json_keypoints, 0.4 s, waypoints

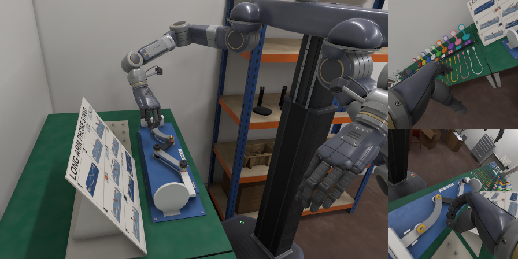R 423 -261 127, 0 -1 -100, -15 99 -1, 21, tips 15 28 124, 24 64 126, 7 65 126, -10 43 56, -22 41 51. L 337 397 279, 0 0 -100, -100 0 0, 96, tips 15 12 123, 21 -106 124, 4 -106 125, -13 -107 122, -28 -104 102. Base. Camera 781 628 613, -47 -75 -47, -87 50 6
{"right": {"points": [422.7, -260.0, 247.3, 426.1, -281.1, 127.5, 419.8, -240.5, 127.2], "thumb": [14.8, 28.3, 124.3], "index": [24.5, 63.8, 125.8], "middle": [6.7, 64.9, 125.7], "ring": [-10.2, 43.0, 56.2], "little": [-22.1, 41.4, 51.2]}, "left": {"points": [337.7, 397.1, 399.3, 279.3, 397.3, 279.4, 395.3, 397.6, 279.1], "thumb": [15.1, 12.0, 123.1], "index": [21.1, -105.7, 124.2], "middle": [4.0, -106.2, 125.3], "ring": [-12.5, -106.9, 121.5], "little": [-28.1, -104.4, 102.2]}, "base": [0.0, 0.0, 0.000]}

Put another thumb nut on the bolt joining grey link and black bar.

{"right": {"points": [367.5, -216.2, 239.4, 372.8, -228.6, 119.4, 362.2, -204.4, 119.4], "thumb": [15.8, 34.8, 122.8], "index": [23.1, 59.5, 124.6], "middle": [6.7, 61.9, 124.7], "ring": [-10.3, 42.6, 56.5], "little": [-21.5, 41.6, 51.9]}, "left": {"points": [337.6, 397.0, 399.3, 279.3, 397.2, 279.4, 395.3, 397.5, 279.1]}, "base": [0.2, -0.1, 0.000]}
